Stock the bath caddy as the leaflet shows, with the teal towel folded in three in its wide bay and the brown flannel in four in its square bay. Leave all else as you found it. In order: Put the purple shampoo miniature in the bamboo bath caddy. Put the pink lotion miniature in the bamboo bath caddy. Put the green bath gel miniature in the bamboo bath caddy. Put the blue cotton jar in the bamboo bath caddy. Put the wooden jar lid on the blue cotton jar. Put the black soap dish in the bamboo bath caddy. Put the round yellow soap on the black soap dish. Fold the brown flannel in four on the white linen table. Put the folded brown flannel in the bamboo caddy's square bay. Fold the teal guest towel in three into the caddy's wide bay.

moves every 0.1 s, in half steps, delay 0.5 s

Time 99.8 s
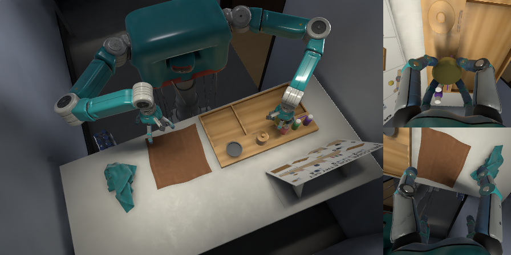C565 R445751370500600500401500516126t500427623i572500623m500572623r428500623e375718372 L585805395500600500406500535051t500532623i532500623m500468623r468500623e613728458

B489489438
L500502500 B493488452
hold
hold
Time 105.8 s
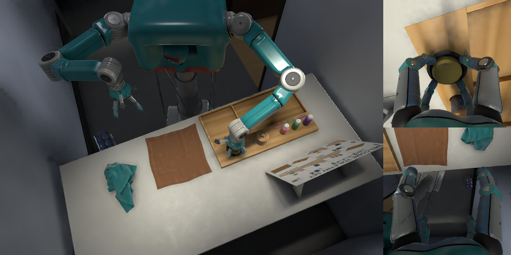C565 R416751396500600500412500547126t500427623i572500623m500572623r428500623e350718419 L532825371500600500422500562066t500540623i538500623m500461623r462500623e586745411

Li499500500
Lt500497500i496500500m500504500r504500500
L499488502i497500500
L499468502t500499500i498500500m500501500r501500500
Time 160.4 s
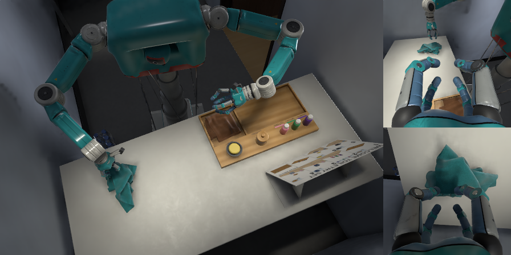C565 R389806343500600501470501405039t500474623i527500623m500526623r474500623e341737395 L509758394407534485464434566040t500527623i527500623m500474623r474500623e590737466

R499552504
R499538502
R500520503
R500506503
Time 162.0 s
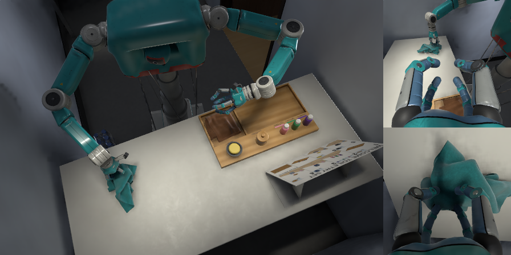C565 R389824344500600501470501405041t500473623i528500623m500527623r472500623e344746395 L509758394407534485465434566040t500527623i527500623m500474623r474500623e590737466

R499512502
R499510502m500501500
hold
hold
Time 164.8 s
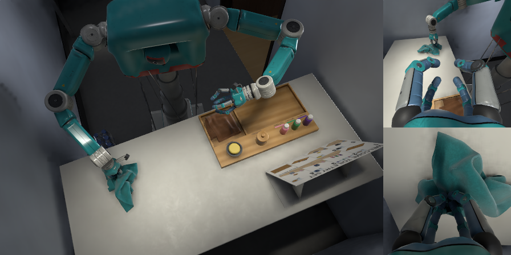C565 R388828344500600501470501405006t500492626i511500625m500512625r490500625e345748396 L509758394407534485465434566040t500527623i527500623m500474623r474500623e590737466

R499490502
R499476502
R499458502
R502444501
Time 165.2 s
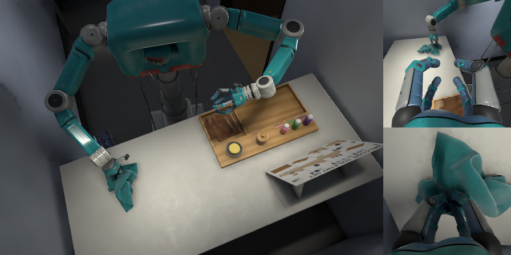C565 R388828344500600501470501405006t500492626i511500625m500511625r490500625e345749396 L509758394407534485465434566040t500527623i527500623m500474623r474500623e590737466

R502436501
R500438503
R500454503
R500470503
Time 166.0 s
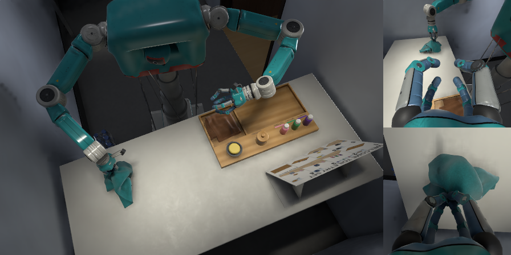C565 R388811344500600500470500405006t500492626i511500625m500511625r490500625e341740396 L509758394407534485465434566040t500527623i527500623m500474623r474500623e590737466

hold
hold
hold
hold
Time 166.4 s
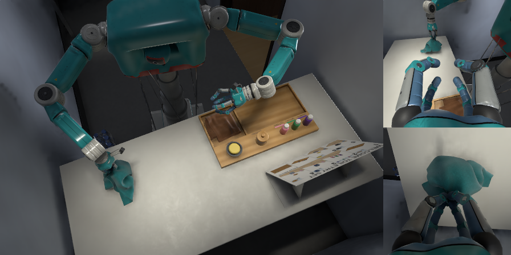C565 R388808344500600501470501405006t500492626i511500625m500511625r490500625e340738396 L509758394407534485465434566040t500527623i527500623m500474623r474500623e590737466

hold
hold
hold
R500482503 L494498501
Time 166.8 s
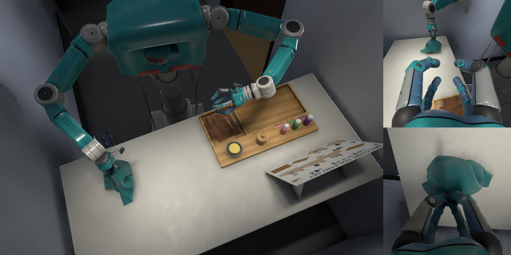C565 R388808344500600501470501405006t500492626i511500625m500511625r490500625e340738396 L509758394407534485465434566040t500527623i527500623m500474623r474500623e590737466

R500460503 L486496499499500502500
R502440504498508499500 L480494497
R507430508498518499500 L478492498500500503500
R511428509500528500500 L481492498
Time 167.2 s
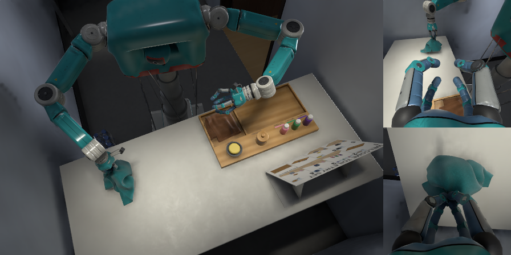C565 R388808344500600501470501405006t500492626i511500625m500511625r490500625e340738396 L509758394407534485465434566040t500527623i527500623m500474623r474500623e590737466

R514436511500536500500 L486494499499500502500
R514440511500538500500 L488496498499500502500
R513440513500538500500 L488496498
R513440513501538498500 L487496500500500503500
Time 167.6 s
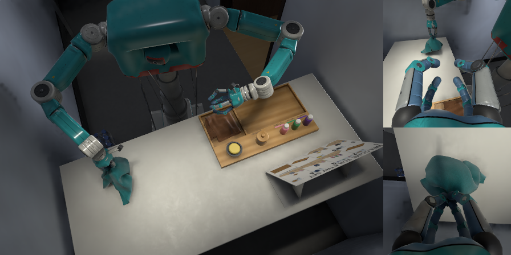C565 R389798344500600500466500406006t500492626i511500625m500511625r490500625e339734396 L506757393407533485465433566040t500527623i527500623m500474623r474500623e590737465

R513440513501538498500i473500481 L486496499
R516440512500538500500 L487496497499500502500
R516440512500538500500e508462499 L488496498499500502500
R514440514501538498500 L488496498
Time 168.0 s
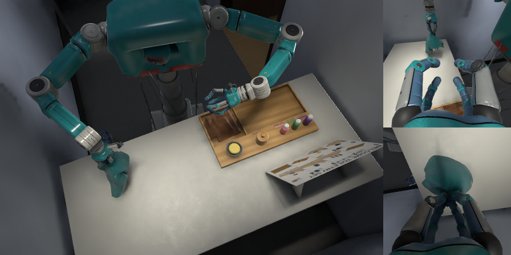C565 R392784346500600500442500418005t500492625i510500625m500511625r490500625e338727396 L503756392407532485466433566040t500527623i527500623m500474623r474500623e589738463

R513440513500538500500 L487494500
R514440511500538500500 L487494500499500502500
R514440511500538500500 L488496498
R514440514500538500500 L488496498
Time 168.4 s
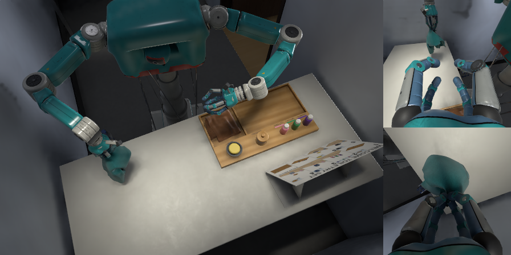C565 R395770349500600500421500438005t500493625i510500624m500511625r491500625e339721396 L500754391406530485467433566040t500527623i527500623m500474623r474500623e588738461

R514442514498538499500 L487496500500500503500e498496493
R519446515500538497500 L487498500
R523450519501538498500 L490498500
R528456522500538500500 L491496498
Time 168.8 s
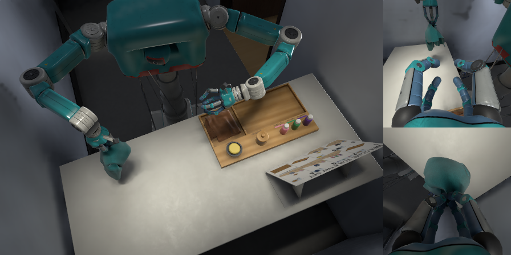C565 R398755351500600500406500467005t500493625i510500624m500511625r491500625e341712396 L497753390406529484468433567040t500527623i527500623m500474623r474500623e588739458

R531460525500538500500 L490496500
R534462527501538498500 L492498501499500502500
R534462527500538500500 L492498501
R534460527500538500500e523466503 L491498498
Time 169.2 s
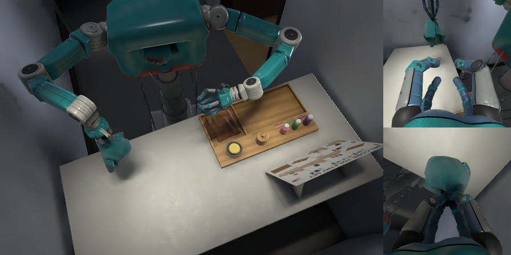C565 R402744354500600499400500492005t500493625i510500624m500511625r491500624e343707396 L495752390405528485469432566040t500527623i527500623m500474623r474500623e587739457

R534462527501538498500e524454509 L490498500
R533462526501538498500e525456510 L490496500
R533462526500538500500 L492496501500500503500
R534462527500540500500 L492498501
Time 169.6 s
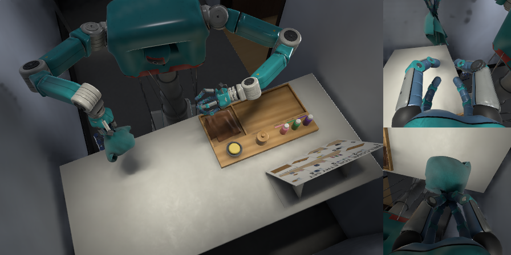C565 R409735359500600500402500520005t500493625i510500624m500511625r491500624e348702395 L493751389405527484469432567040t500527623i527500623m500474623r474500623e586739456

R536462526500538500500 L491498498
R533462526498538499500 L490498500
R534462527501538498500 L492498501499500502500
R534462527501538498500e530458516 L492496501
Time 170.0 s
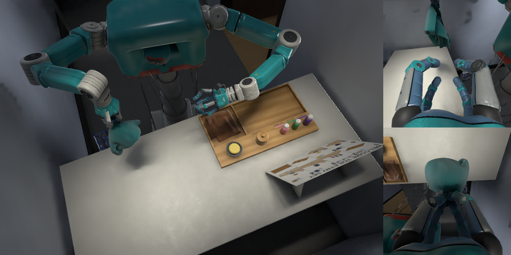C565 R416726364500600500412500548005t500493625i509500624m500511625r491500624e353693397 L491750389405527484470432567040t500527623i527500623m500474623r474500623e586738454

R534462527500538500500t500521486e530452524 L491496498
R534460527500538500500e532460520 L490496500
R534462527500538500500 L490498500
R533462526500538500500 L492498501499500502500
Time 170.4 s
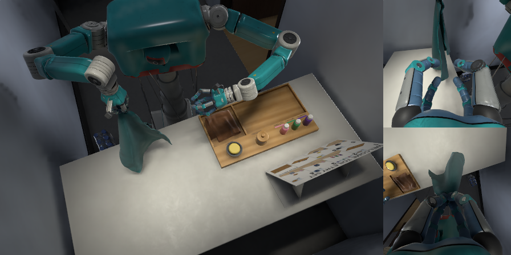C565 R425717370500600500432500574004t500494625i509500624m500512625r491500624e361685398 L489749388405526484471432567040t500527623i527500623m500474623r474500623e585739452

R531464525501536498500 L493498499
R524474521500528497500 L494498501
R514482514498518499500 L494500501
R507492508500508500500
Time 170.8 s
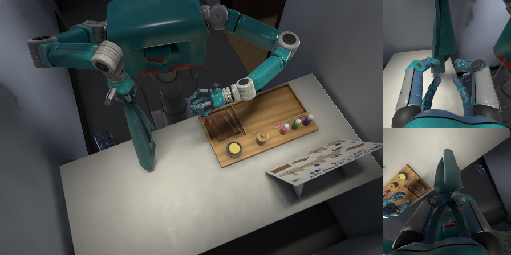C565 R433708376500600500456500590004t500494625i508500624m500512625r491500624e368677403 L487748387404525484471432567040t500527623i527500623m500474623r474500623e584739451

hold
hold
hold
hold
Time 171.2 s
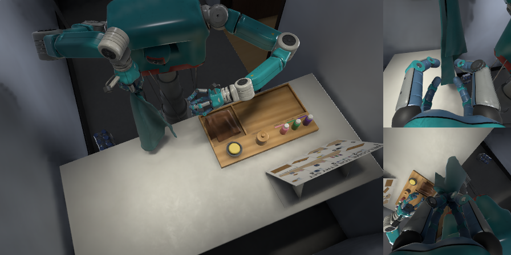C565 R438702380500600499475501597004t500494625i508500623m500512625r491500624e373673405 L486747387404524484472432567040t500527623i527500623m500474623r474500623e584739450

hold
hold
hold
hold
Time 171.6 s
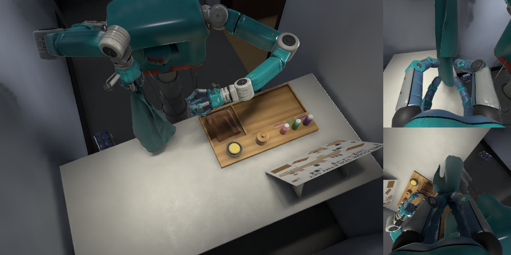C565 R438701380500600500477500597004t500495625i508500623m500512625r491500624e374672405 L485747387404524484472432567040t500527623i527500623m500474623r474500623e583739450

hold
hold
hold
hold
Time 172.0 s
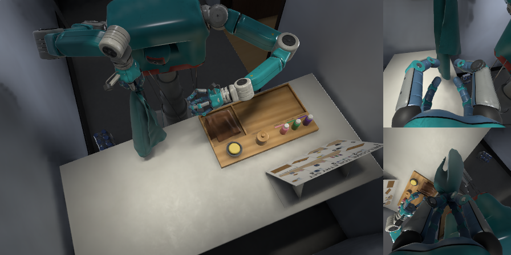C565 R438701380500600500477500597004t500495625i508500623m500512625r491500624e374672405 L485747387404524484472432567040t500527623i527500623m500474623r474500623e583739450

hold
hold
hold
hold
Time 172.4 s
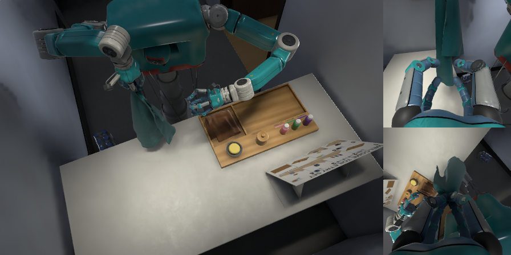C565 R438701380500600500477500597004t500495625i508500623m500512625r491500624e374672405 L485747387404524484472432567040t500527623i527500623m500474623r474500623e583739450

hold
hold
hold
hold
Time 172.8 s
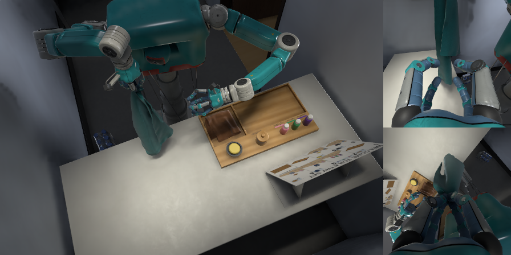C565 R438701380500600500477500597004t500495625i508500623m500512625r491500624e374672405 L485747387404524484472432567040t500527623i527500623m500474623r474500623e583739450

hold
hold
hold
hold
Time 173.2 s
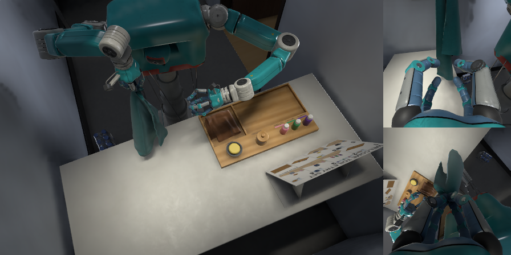C565 R438701380500600500477500597004t500495625i508500623m500512625r491500624e374672405 L485747387404524484472432567040t500527623i527500623m500474623r474500623e583739450

hold
hold
hold
hold
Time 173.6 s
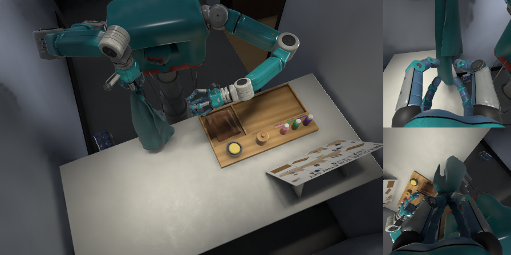C565 R438701380500600500477500597004t500495625i508500623m500512625r491500624e374672405 L485747387404524484472432567040t500527623i527500623m500474623r474500623e583739450

hold
hold
hold
hold
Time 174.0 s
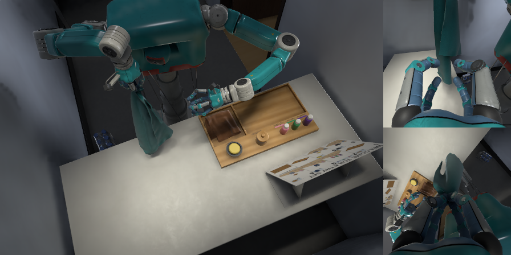C565 R438701380500600500477500597004t500495625i508500623m500512625r491500624e374672405 L485747387404524484472432567040t500527623i527500623m500474623r474500623e583739450

hold
hold
hold
hold
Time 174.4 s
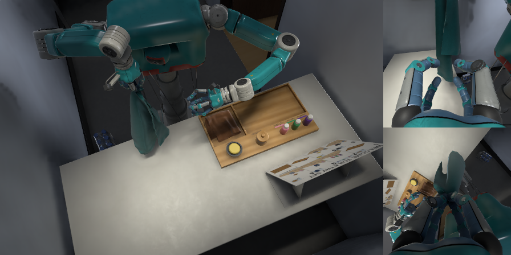C565 R438701380500600500477500597004t500495625i508500623m500512625r491500624e374672405 L485747387404524484472432567040t500527623i527500623m500474623r474500623e583739450

hold
hold
hold
hold
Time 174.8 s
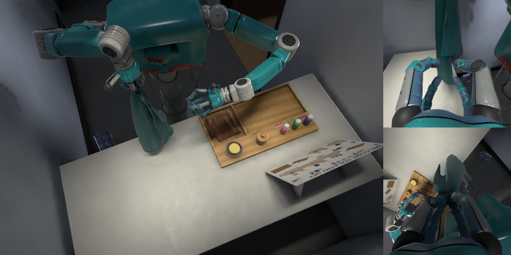C565 R438701380500600500477500597004t500495625i508500623m500512625r491500624e374672405 L485747387404524484472432567040t500527623i527500623m500474623r474500623e583739450

hold
hold
hold
hold
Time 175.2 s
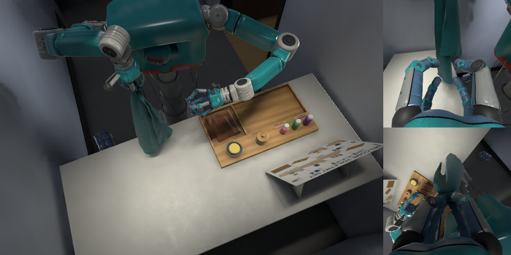C565 R438701380500600500477500597004t500495625i508500623m500512625r491500624e374672405 L485747387404524484472432567040t500527623i527500623m500474623r474500623e583739450

hold
hold
hold
hold
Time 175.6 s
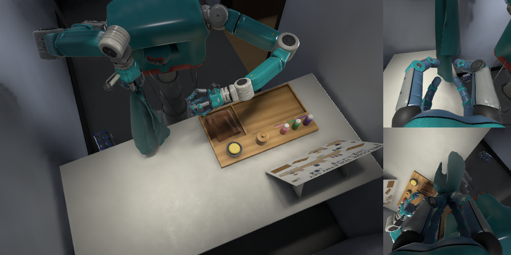C565 R438701380500600500477500597004t500495625i508500623m500512625r491500624e374672405 L485747387404524484472432567040t500527623i527500623m500474623r474500623e583739450

hold
hold
hold
hold
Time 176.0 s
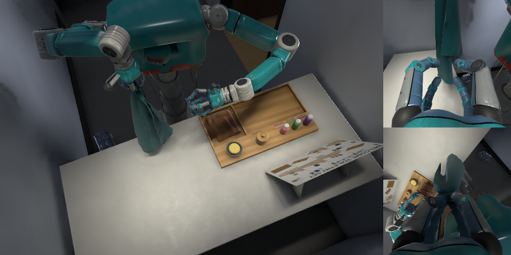C565 R438701380500600500477500597004t500495625i508500623m500512625r491500624e374672405 L485747387404524484472432567040t500527623i527500623m500474623r474500623e583739450

hold
hold
hold
hold
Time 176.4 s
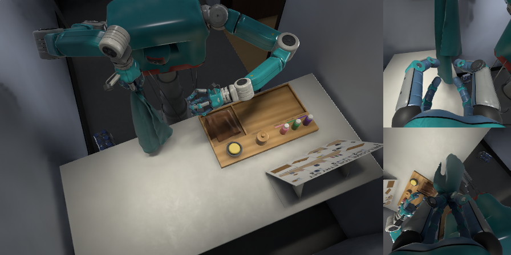C565 R438701380500600500477500597004t500495625i508500623m500512625r491500624e374672405 L485747387404524484472432567040t500527623i527500623m500474623r474500623e583739450

hold
hold
hold
hold
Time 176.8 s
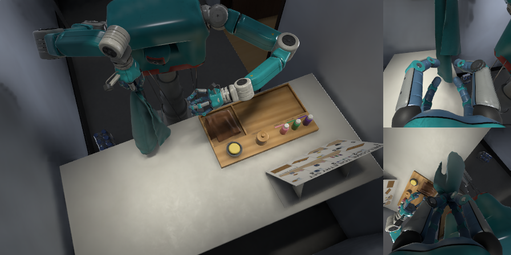C565 R438701380500600500477500597004t500495625i508500623m500512625r491500624e374672405 L485747387404524484472432567040t500527623i527500623m500474623r474500623e583739450

hold
hold
hold
hold
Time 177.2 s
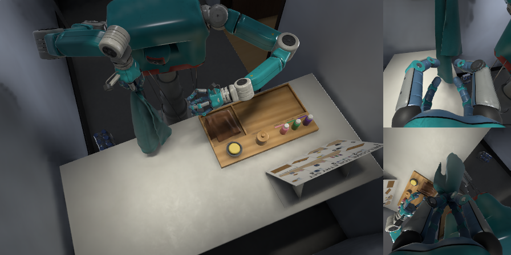C565 R438701380500600500477500597004t500495625i508500623m500512625r491500624e374672405 L485747387404524484472432567040t500527623i527500623m500474623r474500623e583739450

hold
hold
hold
hold
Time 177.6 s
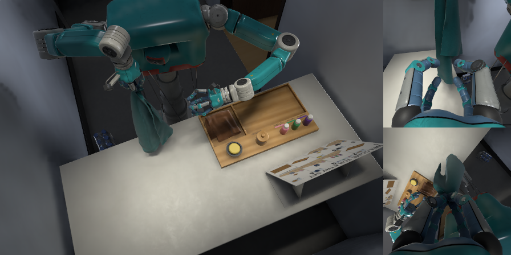C565 R438701380500600500477500597004t500495625i508500623m500512625r491500624e374672405 L485747387404524484472432567040t500527623i527500623m500474623r474500623e583739450

hold
hold
R502500501499496502500 Lt500502500i502500500m500498500r498500500
R500500500499490502500 L499500502501500498500
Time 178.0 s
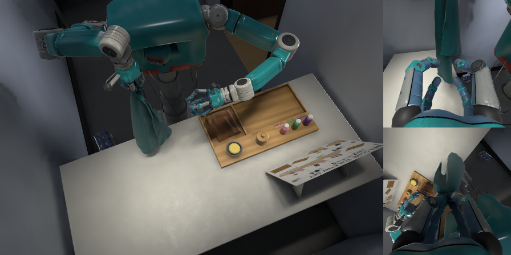C565 R438701380500600500477500597004t500495625i508500623m500512625r491500624e374672405 L485747387404524484472432567040t500527623i527500623m500474623r474500623e583739450

R501500498500480500500 L500500503502502494500
R501502498500472500500 L500500503501502493500
R501502498500468500500e504498501 L497502500499502492500
R504500498500466500500e505492507 L496502499500504490500
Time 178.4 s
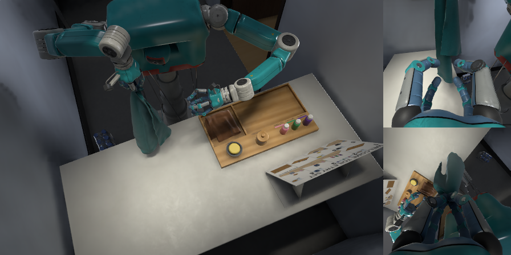C565 R438701380500600500477500597004t500495625i508500623m500512625r491500624e374672405 L485747387404524484472432567040t500527623i527500623m500473623r474500623e583739450

R504500498499466502500r526500481 L490504497502504488500
R504502498499466502500 L484504495502504488500
R502502497500466500500 L479506491502504488500
R501502498500466500500e503498502 L475508490502504488500
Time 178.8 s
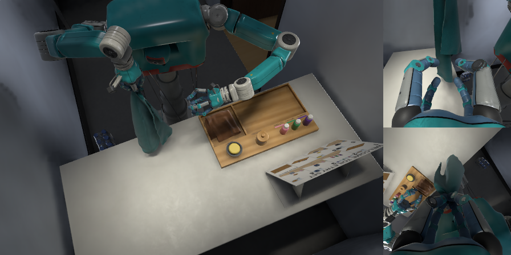C565 R439701379500600500460500592004t500495625i508500623m500512625r491500624e375673405 L485747387405528485470432567044t500529623i528500623m500472623r472500623e583737449

R501500498500466500500e503490510 L464510487502502491500
R503500500498466499500 L455512482502502491500
R503500500498466499500 L448514479500504490500
R501502496500470500500 L449514477499502492500
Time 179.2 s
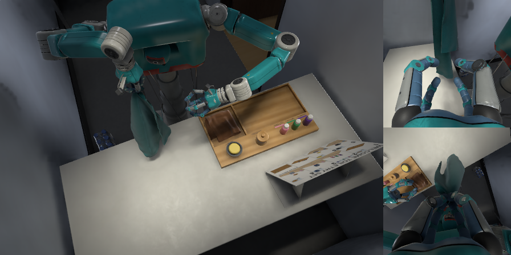C565 R440701378499600500438500579004t500495624i508500624m500512625r491500624e376673405 L483748386407536489466434567044t500529623i528500623m500472623r472500623e581733445

R501502498499476502500 L460512483501500493500e469488468
R502502501499484502500e506502499 L473508492e477486477
R502500504500492500500 L487504497
hold
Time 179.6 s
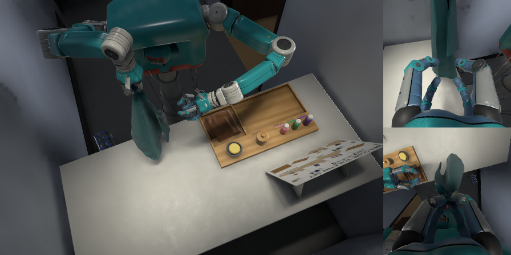C565 R440701378500600500418500557004t500495624i508500624m500512625r492500624e377673405 L473751381410544492463436568044t500529623i528500623m500472623r472500623e573731434

hold
hold
L499502504500502500500
hold
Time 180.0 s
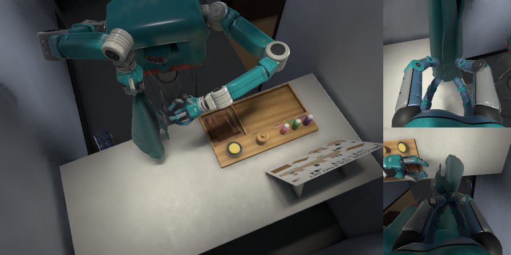C565 R441702377500600500412500547003t500495624i508500624m500512625r492500624e378673404 L466753379412547493461437567044t500529623i528500623m500472623r472500623e569728429

hold
hold
hold
hold
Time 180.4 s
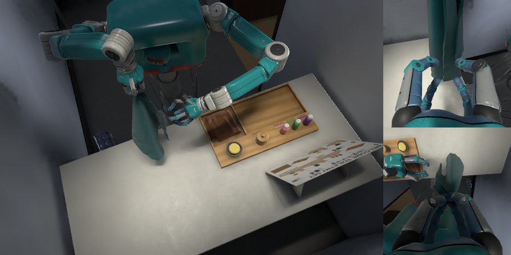C565 R441701377500600500411500546003t500495624i508500624m500512625r492500624e378673404 L466752378412547493461437567044t500529623i528500623m500472623r472500623e568729429

hold
hold
hold
hold
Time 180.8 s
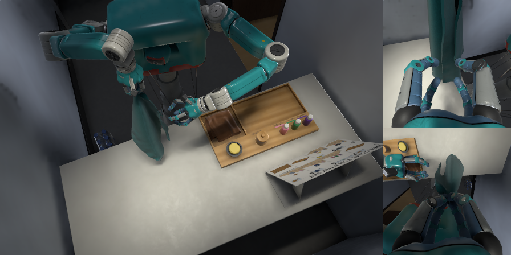C565 R441701377500600500411500546003t500495624i508500624m500512625r492500624e378673404 L466752379412546493462437568044t500529623i528500623m500472623r472500623e568729429

hold
hold
hold
hold
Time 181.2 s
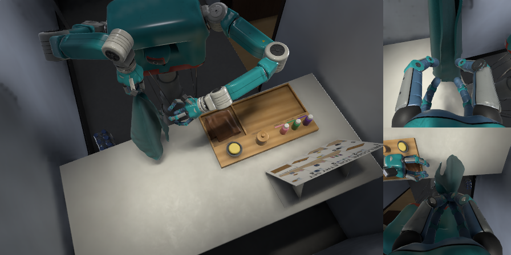C565 R441701377500600500411500546003t500495624i508500624m500512625r492500624e378673404 L466753379412546493462437568044t500529623i528500623m500472623r472500623e568729429

hold
hold
hold
hold
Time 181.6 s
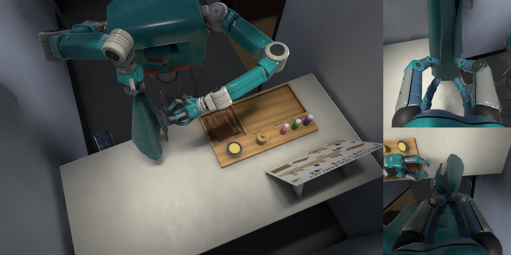C565 R441701377500600500411500546003t500495624i508500624m500512625r492500624e378673404 L466753379412547493462437568044t500529623i528500623m500472623r472500623e568729429

hold
hold
hold
hold
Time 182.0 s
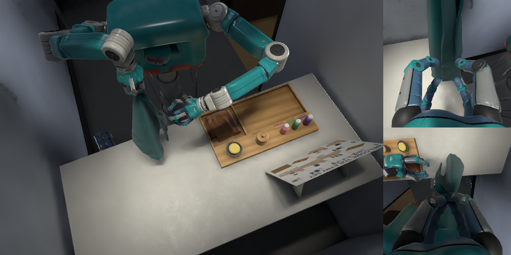C565 R441701377500600500411500546003t500495624i508500624m500512625r492500624e378673404 L466752379412547493462437568044t500529623i528500623m500472623r472500623e568729429

hold
hold
hold
hold
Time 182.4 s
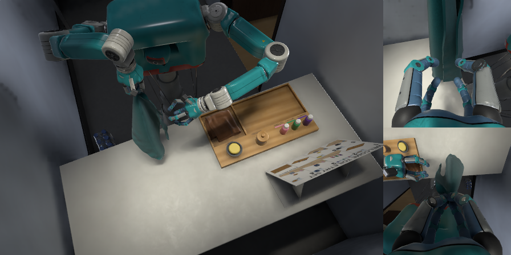C565 R441701377500600500411500546003t500495624i508500624m500512625r492500624e378673404 L466752379412547493462437568044t500529623i528500623m500472623r472500623e568729429

hold
hold
hold
hold
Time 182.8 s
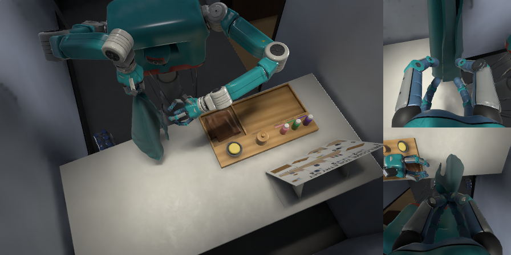C565 R441701377500600500411500546003t500495624i508500624m500512625r492500624e378673404 L466752379412547493462437568044t500529623i528500623m500472623r472500623e568729429

hold
hold
L495502503
L485504506
